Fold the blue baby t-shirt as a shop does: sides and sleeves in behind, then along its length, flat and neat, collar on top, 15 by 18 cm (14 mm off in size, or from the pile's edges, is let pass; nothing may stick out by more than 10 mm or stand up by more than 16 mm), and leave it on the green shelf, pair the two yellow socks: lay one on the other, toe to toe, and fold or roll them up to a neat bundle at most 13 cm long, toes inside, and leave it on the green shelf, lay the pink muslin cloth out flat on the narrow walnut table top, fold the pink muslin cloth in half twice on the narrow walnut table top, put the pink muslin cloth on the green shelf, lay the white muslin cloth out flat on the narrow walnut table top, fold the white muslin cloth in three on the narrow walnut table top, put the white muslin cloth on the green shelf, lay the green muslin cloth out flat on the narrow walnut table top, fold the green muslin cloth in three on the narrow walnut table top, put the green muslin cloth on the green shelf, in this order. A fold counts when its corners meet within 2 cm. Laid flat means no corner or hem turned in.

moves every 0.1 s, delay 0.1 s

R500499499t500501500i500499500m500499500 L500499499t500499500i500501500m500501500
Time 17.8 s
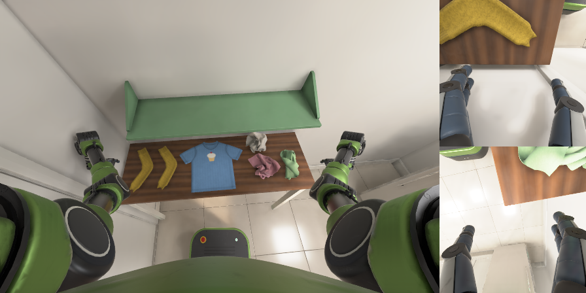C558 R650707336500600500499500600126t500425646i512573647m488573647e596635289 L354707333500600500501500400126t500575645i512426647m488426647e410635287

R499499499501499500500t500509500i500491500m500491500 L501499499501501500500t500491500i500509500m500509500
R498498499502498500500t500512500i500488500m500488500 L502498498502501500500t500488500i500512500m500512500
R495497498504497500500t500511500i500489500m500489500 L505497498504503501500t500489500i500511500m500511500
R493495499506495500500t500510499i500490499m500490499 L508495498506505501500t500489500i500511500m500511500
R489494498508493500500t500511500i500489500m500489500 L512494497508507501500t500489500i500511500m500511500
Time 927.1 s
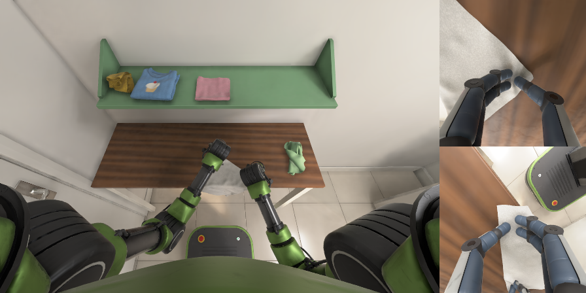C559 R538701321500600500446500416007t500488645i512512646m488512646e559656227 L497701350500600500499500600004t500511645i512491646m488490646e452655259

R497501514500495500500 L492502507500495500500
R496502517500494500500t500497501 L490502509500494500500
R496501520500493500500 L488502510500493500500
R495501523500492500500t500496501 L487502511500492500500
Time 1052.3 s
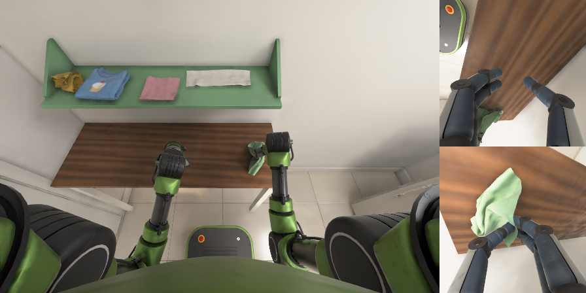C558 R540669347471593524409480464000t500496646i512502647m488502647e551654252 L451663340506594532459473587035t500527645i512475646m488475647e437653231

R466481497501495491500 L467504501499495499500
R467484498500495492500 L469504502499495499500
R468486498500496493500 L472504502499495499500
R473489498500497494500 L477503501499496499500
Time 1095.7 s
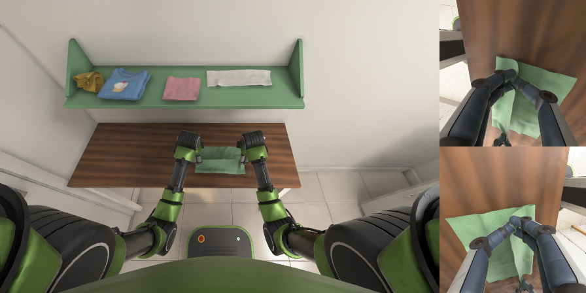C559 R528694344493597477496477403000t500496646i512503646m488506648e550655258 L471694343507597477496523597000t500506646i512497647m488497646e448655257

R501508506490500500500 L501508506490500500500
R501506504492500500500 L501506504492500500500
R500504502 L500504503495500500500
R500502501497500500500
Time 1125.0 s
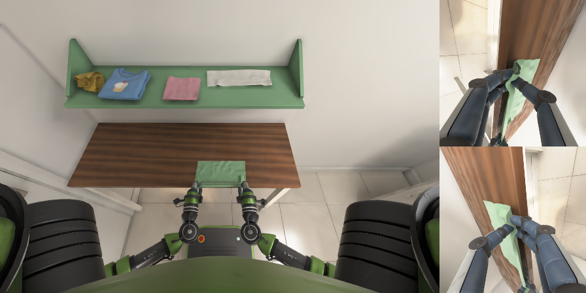C559 R526696311494572569492569428000t500495646i512504647m488505648e596642214 L472696311506572569492431572000t500504646i512495647m488494648e402642213

R500484513484499500500 L501484513484501500500
R500484513484499500500 L501484513484501500500
R501485513484499500500 L501485513484501500500
R501487513484499501500 L501486513484501500500
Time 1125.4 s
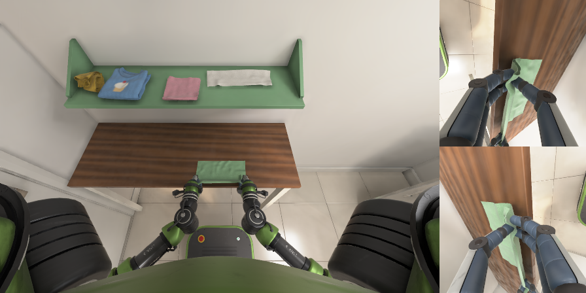C559 R526692315494583555493554416000t500495647i512504647m488505648e587644208 L472692315506583555492445583000t500504646i512495647m488494648e411644207

R501488513484499501500 L501488513484501500500
R500489513484499500500 L501489513483501500500
R500489513483499500500 L501490512483501500500
R500490512483499500500 L501490512483501500500
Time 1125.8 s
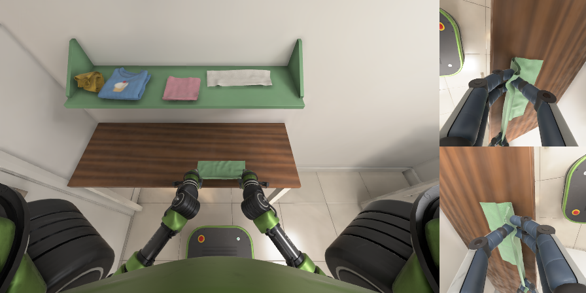C559 R527689319494592539493539408000t500495647i512504647m488505648e576648209 L472689319507592539493461592000t500504646i512495647m488494648e422648209

R500491512483499500500 L501492512483501500500
R500493512483499500500 L501492512483501500500
R500494512483499500500 L501493512483501500500
R500494512483499500500 L500494512483501500500
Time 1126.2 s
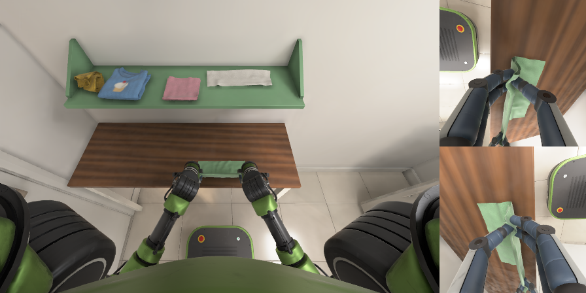C559 R527687322493597522493521403000t500495647i512504647m488505648e567653217 L472687322507597521493479598000t500504646i512495647m488494648e431653217

R500495511484499500500 L500495511484501500500
R500496510485499500500 L500496511485501500500
R501497509487499500500 L501497509487501500500
R501497507489499500500 L501498507489501500500
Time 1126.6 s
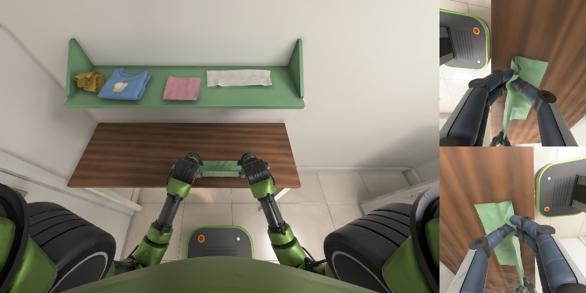C559 R527685325493600505494505400000t500495647i512504647m488505648e560656228 L472686325507600505494496600000t500504646i512495647m488494648e438656228

R501498505492499500500 L500498505492500500500
R500498503494500500500 L500498503494500501500
hold
hold
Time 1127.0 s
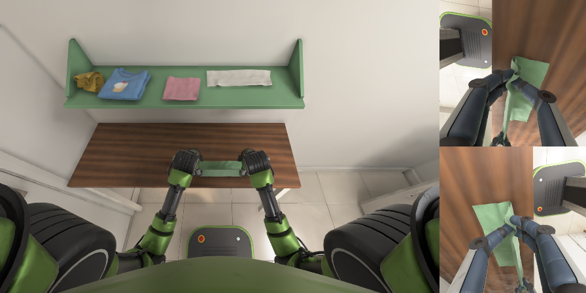C559 R527685326493600497495497400000t500495647i512504647m488505648e557656233 L472685326507600497495503600000t500504646i512495647m488494648e441656234

hold
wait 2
R500500501499500500500 L500500501499500500500
R501501503498500500500 L500501503498500500500
R501502506496500500500 L500502506496500500500
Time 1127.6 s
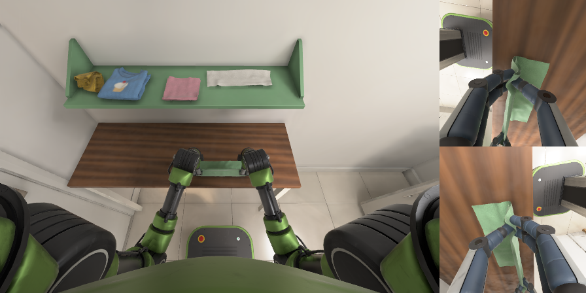C559 R527685326493600496495496400000t500495647i512504647m488505648e557657234 L472685326507600496495504600000t500504646i512495647m488494648e441657235

R501503508494500500500 L501503508494500500500
R501505511492499500500 L501505511492500500500
R501506514490499500500 L501506514490501500500
R501508516489499500500 L501508516489501500500
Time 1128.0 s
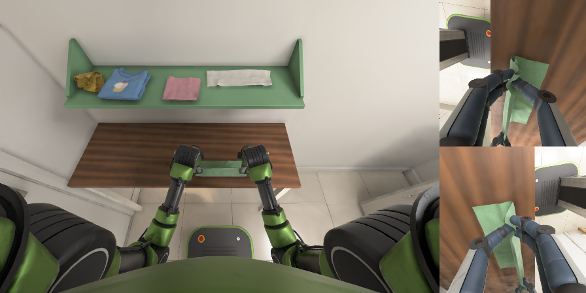C559 R527686329493599489495489401000t500495647i512504647m488505648e554657241 L473686329507599489495511599000t500504646i512495647m488494648e444657242

R502509517489500500500 L501509518489501500500
R502512517489500500500 L501512518489500500500
R501513517489500500500 L501513517489500500500
R501513516490500500500 L501513515491500500500
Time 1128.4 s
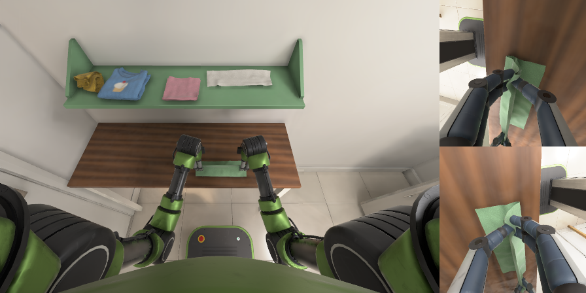C559 R527690334493597477496477403000t500495647i512504647m488505648e552656251 L473690334507597477496524597000t500504646i512495647m488494648e447656252

R501512514492500500500 L500512514492500500500
R501511511494500500500 L500511511494500500500
R501509509496500500500 L500509509496500500500
R500507506497500500500 L500507506497500500500
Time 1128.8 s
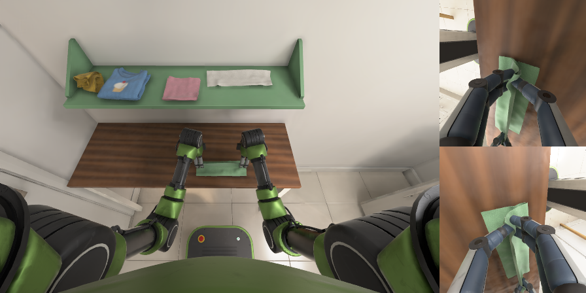C558 R532695340493594468495467406000t500495647i512504647m488505648e554656259 L477695341507594468496533594000t500504646i512495647m488494648e452656260

R500504504 L500505504
R500503502
hold
hold
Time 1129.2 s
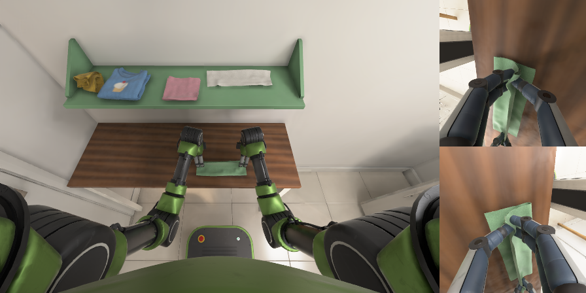C559 R528696340493594466496466406000t500495647i512504647m488505648e550655260 L473696340507594466496534594000t500504646i512495647m488494648e449655260

hold
L500500500
R500500500
R500501501 L501501501
R500502502 L501502501
R500504503 L501504502
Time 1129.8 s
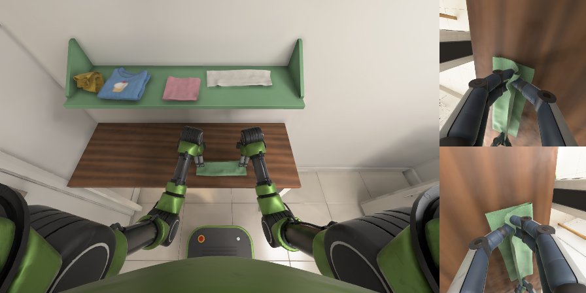C559 R528696341493594466496466406000t500495647i512504647m488505648e550655260 L473696341507594466496534594000t500504646i512495647m488494648e449655261

R500505504 L501505502
R500505504 L500505502
R500504504 L500504502
L500503501
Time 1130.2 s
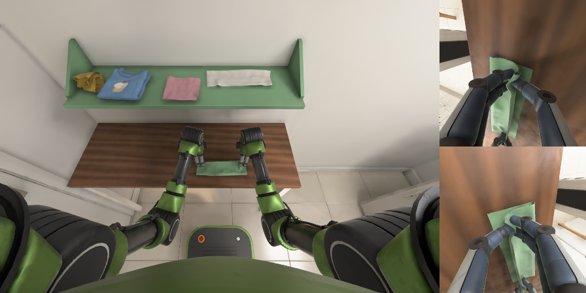C559 R528698342493594466496466406000t500495647i512504647m488505648e550655261 L473698342507594466496534594000t500504646i512495647m488494648e449654261

R500502501
L500501500
hold
hold
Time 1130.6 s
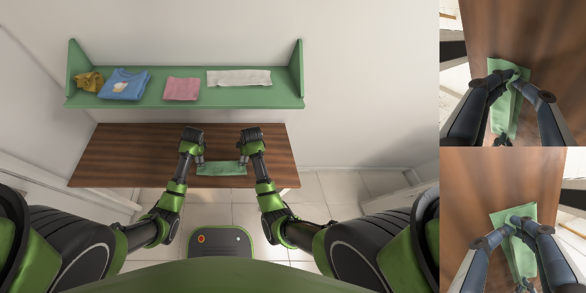C558 R532699344493594466495466406000t500495647i512504647m488505648e554655263 L478699344507594466496534594000t500504646i512495647m488494648e453655263

hold
R500499500i500481490 L500499499t500475485
R500498500t500518489i500488493m500486492 L500498499t500482489i500512493m500515492
R500497500t500498496i500505498m500504498 L500497500t500502496i500496498m500497497
R501497500t500481499i500519500m500514499 L500497500t500519499i500482500m500481500
R500497500i500517500m500521500 L500497500m500482499
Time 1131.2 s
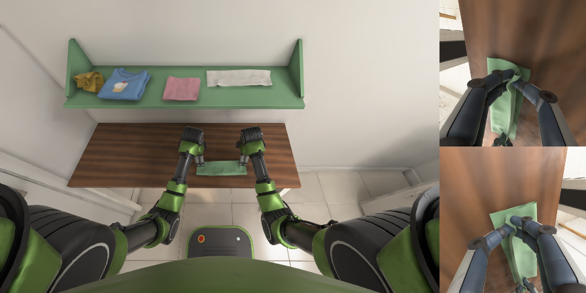C559 R528698343493594466496466406000t500491644i512508645m488507646e549654262 L474698342507594466496534594000t500508644i512491645m488491646e449654262

R500497500t500479501i500521501m500521500 L500497500t500522501i500480501m500481500
R500497500t500489500i500511500m500513500 L500497500t500511500i500489500m500491499
R500497500t500495500m500505500 L500497500i500495500m500496500
R500497500i500502500 L500497500t500501500
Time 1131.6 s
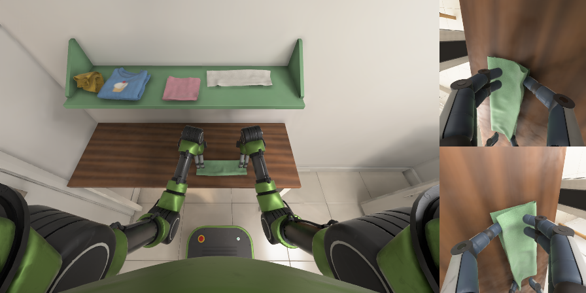C559 R528697343493594466496466406037t500472645i512526646m488527646e549654262 L474697342507594466496534594037t500528645i512473646m488474646e449654262

R500497500 L500497500
R500497500 L500497500
L500497500
R500498499
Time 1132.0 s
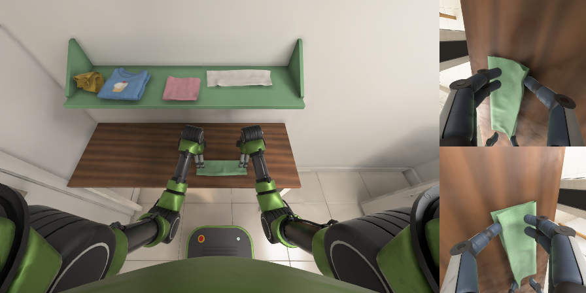C559 R528696343493594466496466406037t500472645i512526646m488527647e549654263 L474696343507594466496534594037t500528645i512473646m488473646e449654262

hold
hold
R500499499
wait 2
R500499501 L500499501
R500499503 L500499504
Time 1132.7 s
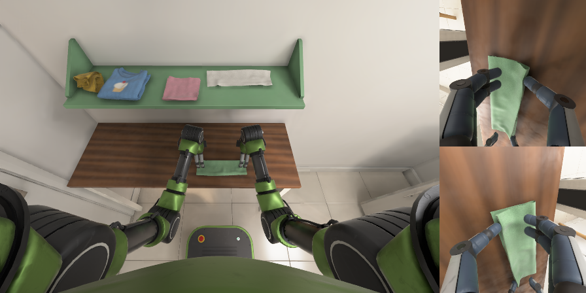C559 R528696344493594466496466406037t500472645i512526646m488527647e549654263 L474696343507594466496534594037t500528645i512473646m488473646e449654263

R500499507 L499499507
R500498509 L499498509
R501494510502500500500 L499494510502500500500
R501488507505500500500 L499489509505500500500
